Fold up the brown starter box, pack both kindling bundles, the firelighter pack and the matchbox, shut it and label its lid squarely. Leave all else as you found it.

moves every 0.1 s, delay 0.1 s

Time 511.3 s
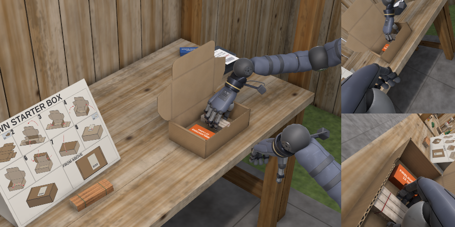C535 R544791646490599509433500426040t515517625i521571626m503571625r487570621l472566609e637746688 L571756543501600500534500406070t515496624i521411626m504411625r487410621l473409609e630743474

R500463500t500496500i500504500m500504500r500505500l500505500
R500456500t500494500i500509500m500509500r500509500l500515500
R500452500t500497500r500508500l501512500
R501452499499501499500l501509499e490479509
R502450498499505499500l500504499
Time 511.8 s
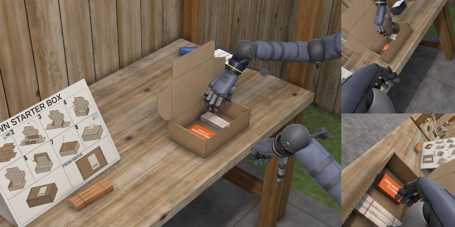C535 R544770646489599510433500426054t515511624i521580626m503580626r487580621l472580610e634739691 L571756543501600500534500406070t515496624i521411626m504411625r487410621l473409609e630743474

R503448496498510499500
R504447494497513498500m501500500
R504447493497515497500
R504447492497515497500
R504447492497515498500
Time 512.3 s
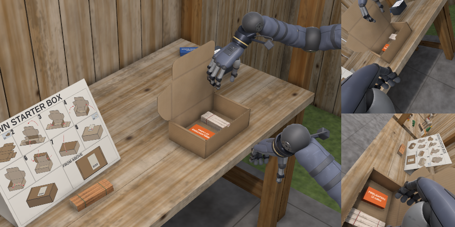C535 R546742644494600507420499440056t515511624i521582626m504581625r487582621l472584609e628728694 L571756543501600500534500406070t515496624i521411626m504411625r487410621l473409609e630742474

R505447493497515498500
R505446493496516498500
R505446493496516498500
R505451493497514498500
R503470496499508499500
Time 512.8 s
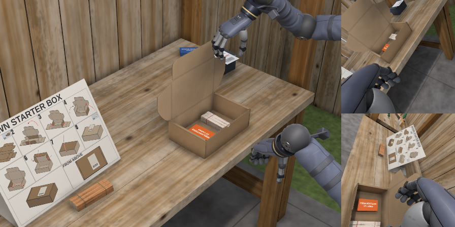C535 R548713640499600501406499466056t515511624i521582626m504581625r487582621l472584609e618713690 L571756543501600500534500406070t515496624i521411626m504411625r487410621l473409609e630742474

R501490499500503499500
hold
hold
R500500500
hold
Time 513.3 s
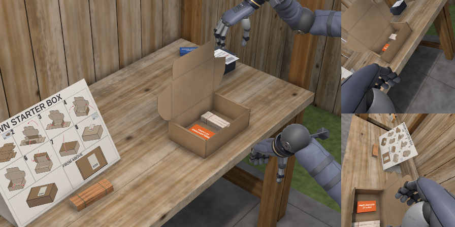C535 R549705639501600500403501474056t515511624i521582626m504581625r487582621l472584609e616708688 L571756543501600500534500406070t515496624i521411626m504411625r487410621l473409609e630742474

hold
R500499499
hold
R500500500
hold
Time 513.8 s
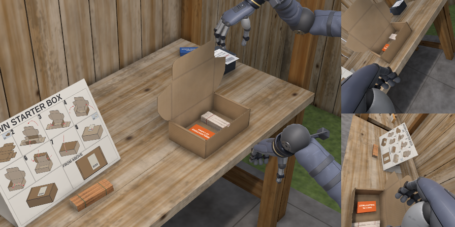C535 R549705638501600500403501474056t515511624i521582626m504581625r487582621l472584609e615708688 L571756543501600500534500406070t515496624i521411626m504411625r487410621l473409609e630742474

hold
B503500501
B512500502
B525500505
B538500508
B548501511
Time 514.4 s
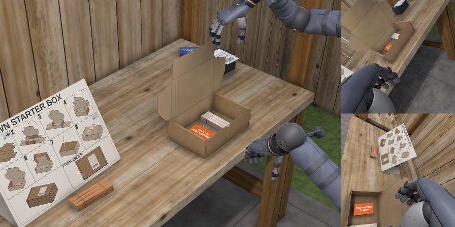C535 R543704639500600500404500473056t515511624i521582626m504581625r487582621l472584609e610708689 L565755544500600500535500406070t515496624i521411626m504411625r487410621l473409609e626743476

B556501512
B560501512
B562501512
B561501512
B557501510
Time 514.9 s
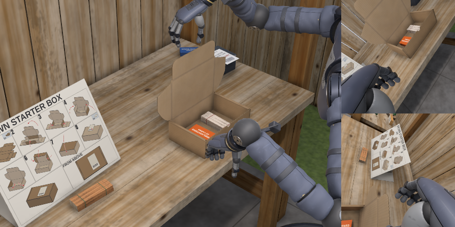C535 R509705643500600500405500468056t515511624i521582626m504581625r487582621l472584609e576708696 L536756549501600500540500408070t515496624i521411626m504411625r487410621l473409609e602743483

B550500509
B541500508
B529500507
B516500505
hold
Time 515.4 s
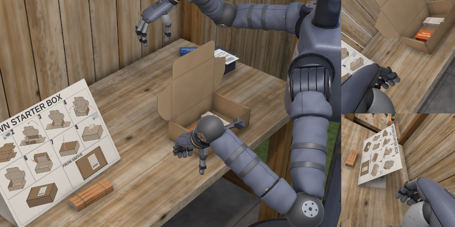C535 R485705645501600500406501466056t515511624i521582626m504581625r487582621l472584609e549708700 L515756552501600500542499409070t515496624i521411626m504411625r487410621l473409609e582742488

hold
hold
hold
hold
hold
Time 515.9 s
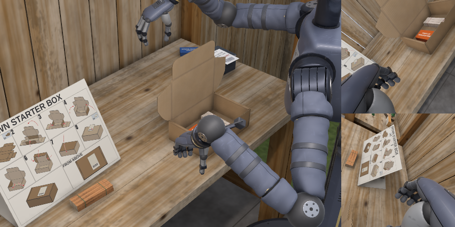C535 R486704645500600500406500465056t515511624i521582626m504581625r487582621l472584609e547708700 L516756551501600500543500410070t515496624i521411626m504411625r487410621l473409609e581742488

hold
hold
R500505522501507500500t500493500i500508500m500508500r500508500l501505500
R499511545501514499500t500487500i500513500m500514500r500514500l501510499
R500512555501516499500
